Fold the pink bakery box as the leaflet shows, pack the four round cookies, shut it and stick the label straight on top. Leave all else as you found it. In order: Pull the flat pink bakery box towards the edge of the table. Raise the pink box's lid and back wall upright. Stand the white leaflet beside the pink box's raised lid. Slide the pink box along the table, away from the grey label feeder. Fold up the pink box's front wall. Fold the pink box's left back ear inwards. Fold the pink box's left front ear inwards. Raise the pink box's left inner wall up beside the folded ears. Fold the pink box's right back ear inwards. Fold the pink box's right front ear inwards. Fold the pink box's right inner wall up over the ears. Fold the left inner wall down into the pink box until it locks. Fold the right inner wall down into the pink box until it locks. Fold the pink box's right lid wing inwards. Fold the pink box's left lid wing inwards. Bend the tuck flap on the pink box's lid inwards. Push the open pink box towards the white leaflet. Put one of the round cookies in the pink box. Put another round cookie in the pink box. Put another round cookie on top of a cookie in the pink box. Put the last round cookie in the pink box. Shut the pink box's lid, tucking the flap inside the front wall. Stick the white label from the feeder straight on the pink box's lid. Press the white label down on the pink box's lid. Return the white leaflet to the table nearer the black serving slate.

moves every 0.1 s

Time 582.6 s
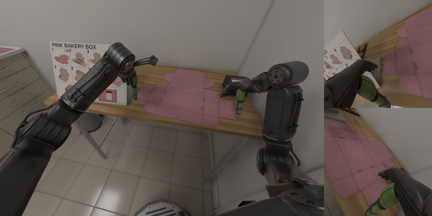C545 R578592352500600499477501597096t515488623i521606624m504606625r487607622l472604602e597605291 L468585369500600501523501403096t515512623i521394624m504394625r487393622l472396602e423569296 E487545

R499499499 L499499499
R499496499 L499497499
R499490499e500492500 L499491499e501492500
R500483499e500484499 L499483498e500484500
R500476499e500478500 L499476498e501478500
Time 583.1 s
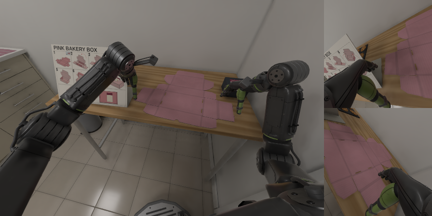C545 R578591353500600499477501597096t515488623i521606624m504606625r487607622l472604602e597606291 L468584369500600501523501403096t515512623i521394624m504394625r487393622l472396602e423570296 E487545

R499472498e501475503 L499473499e501475501
R499473498e501476503 L500473499e502476501
R499478499e500480501 L500477499e501479501
R499480499e500481500 L499480499e501481500
R499481499e500481499 L499481498e500482500
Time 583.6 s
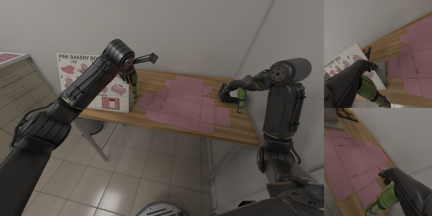C545 R578590352500600499477501597096t515488623i521606624m504606625r487607622l472604602e597605292 L468583369500600501523501403096t515512623i521394624m504394625r487393622l472396602e423569297 E487545

R499480498e500481499 L499481498e500481500
R499480498e499481499 L499480499e501481500
R499480499e499481499 L499480499e501481500
R500484499e499483496 L499485498e500483499
R500491498e499491496 L499492498e500490499
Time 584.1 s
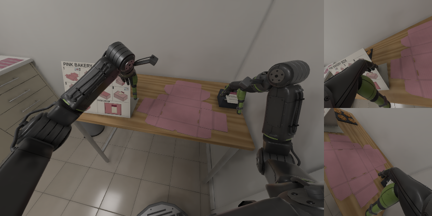C545 R578592352500600499477501597096t515488623i521606624m504606625r487607622l472604602e597606291 L468585369500600501523501403096t515512623i521394624m504394625r487393622l472396602e423570296 E487545

R499497498
hold
hold
hold
hold
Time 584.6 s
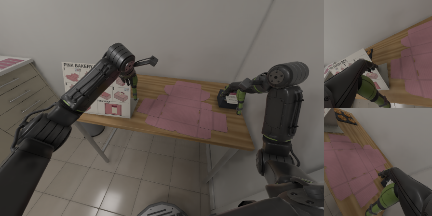C545 R578592352500600499477501597096t515488623i521606624m504606625r487607622l472604602e597606291 L468585369500600501523501403096t515512623i521394624m504394625r487393622l472396602e423570296 E487545

R499498499 B502505493
B507518478
B513532461
B519543447
B522548441
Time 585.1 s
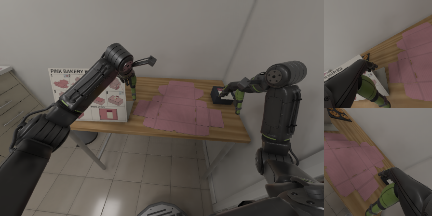C545 R577592353500600499477501597096t515488623i521606624m504606625r487607622l472604602e597605294 L467585369500600501523501403096t515512623i521394624m504394625r487393622l472396602e422570294 E487545

B521548441
B518541449
B513530463
B506514481
hold
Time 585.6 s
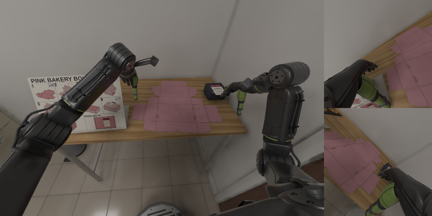C545 R579592352500600499477501597096t515488623i521606624m504606625r487607622l472604602e599605290 L469585368500600500523500403096t515512623i521394624m504394625r487393622l472396602e426570296 E487545

hold
hold
hold
hold
hold
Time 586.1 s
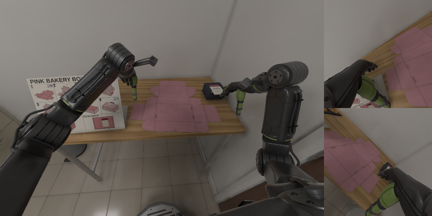C545 R578592352500600499477501597096t515488623i521606624m504606625r487607622l472604602e597605291 L468585369500600501523501403096t515512623i521394624m504394625r487393622l472396602e423570296 E487545

hold
hold
hold
hold
E489503
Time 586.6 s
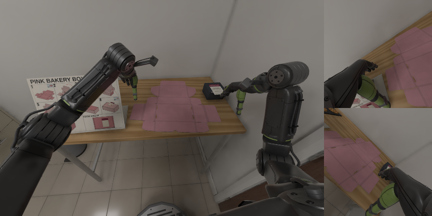C545 R578592352500600499477501597096t515488623i521606624m504606625r487607622l472604602e596605291 L468585369500600501523501403096t515512623i521394624m504394625r487393622l472396602e423570296 E487545

E469508
E450512
E448513
hold
hold
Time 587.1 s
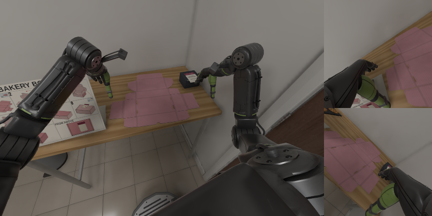C548 R551591366500600499457501590096t515488623i521606624m504606625r487607622l472604602e582604310 L440584359500600500543501410096t515512623i521394624m504394625r487393622l472396602e411569278 E475548

hold
hold
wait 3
Lt501500500i500499500
Lt524485503i501491496m500495499r500499500
Lt552455494i502480490m500483497r499490497l499497498
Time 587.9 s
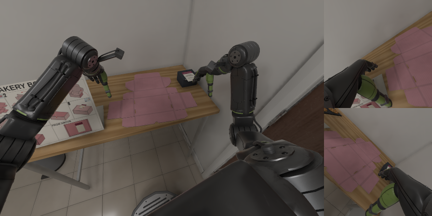C548 R549591367500600499456501590096t515488623i521606624m504606625r487607622l472604602e581604311 L439584358500600500544501410096t529505625i521391623m504391625r487392621l472396602e411569277 E474548

Lt558426475i505465476m500470490r498479491l496495496
Lt530411456i505468475m500463481r496475486l491488490
Lt495426457i503482483m500476486r496474481l489482483
Lt481455473m500487490
Lt485481488m501493494r499495495l496495495
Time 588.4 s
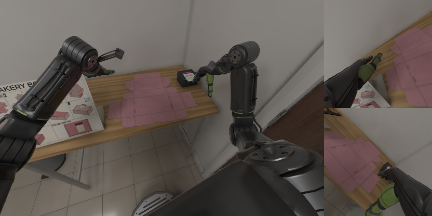C548 R549591367500600499456501590096t515488623i521606624m504606625r487607622l472604602e581604311 L439584358500600500544501410031t563401577i526360601m504352607r483358601l461380589e411569277 E474548

Lt492497501i501503503m501509507r500505505l499498498
Lt492507511i502513511m501562520r502537520l501514510
Lt486515516i503522516m501604493r505585506l508554514
Lt478520515i503520512m501593450r507596463l516580487
Lt480515508i501513507r505563438l515565457
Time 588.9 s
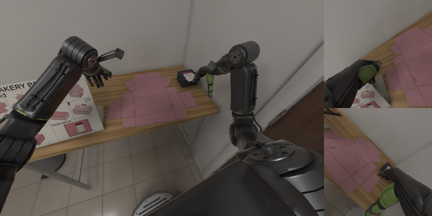C548 R549591367500600499456501590096t515488623i521606624m504606625r487607622l472604602e581604311 L439584358500600500544501410000t541416593i529386621m506459587r489457593l470451594e411569277 E474548

Ll512528453
Lt496502500i500502500
Lt499502501i500499499m500499494l500499492
Li501497498l500500498
Rr500497501 Lt500502500i501497498r500500499l500500498
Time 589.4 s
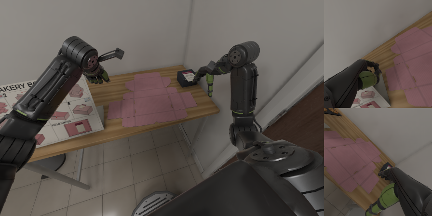C548 R549591367500600499456501590096t515488623i521606624m504606625r487607622l472604602e581604311 L439584358500600500544501410000t533421595i528393624m506460565r490463559l478463555e411569277 E474548

Ri501500500m501500500r500476499l501488505
Ri502500500m502500500r501442481l505457504 Lt499500500
Rr502440455l507437481 Lt499500500
Ri502500500r502461450l505449456
Rl503477458
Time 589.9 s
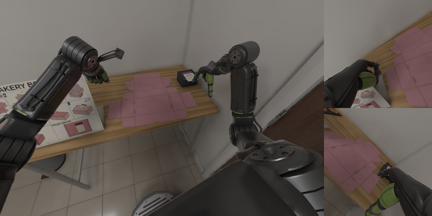C548 R549591367500600499456501590096t515488623i523605624m506606625r489540576l478537576e581604311 L439584358500600500544501410000t533422594i529394624m506460564r490463558l478463554e411569277 E474548

Rr501499488
Rl500502493
R498501504502500500500r501500498l500501496e503499499 L498503500501501501500
R493506520507501500500r500500498l500501497e513497495 L495516506502504503500
R488512535511503501500r500501496l501500498e516496493 L493527512503507505500
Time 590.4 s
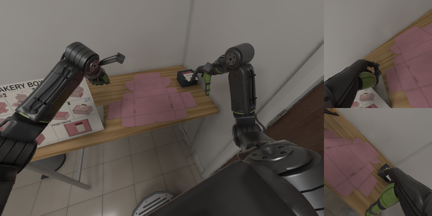C548 R547593373500600505457495590096t515488623i524605624m506606625r490540569l478539561e583604310 L437589361497600502541503409000t533422594i529394624m506460564r490463558l478463554e410570277 E474548

R486515541513503502500e504502494 L492531515504508506500
R486516542514503502500r500500498l500500499 L492531515504509506500
R486515541514503501500 L492531515504509506500
R486515540514503501500 L491531514504508507500
R486515540515503501500 L491531514504508507500
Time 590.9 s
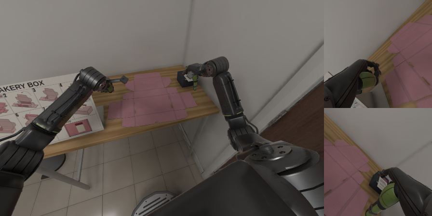C548 R540602397498596529463472589096t515488623i524605624m506606625r490540566l479539560e580607309 L432606370485598510524513404000t533422594i529394624m506460564r490463558l478463554e410578274 E474548

R486515540515503501500 L492530515505508506500
R486516540514503501500 L492530515505508506500
R486516539514503501500 L492530515504508506500
R486516538514503501500 L493529514503508505500
R487518536514503501500 L493527512503506505500
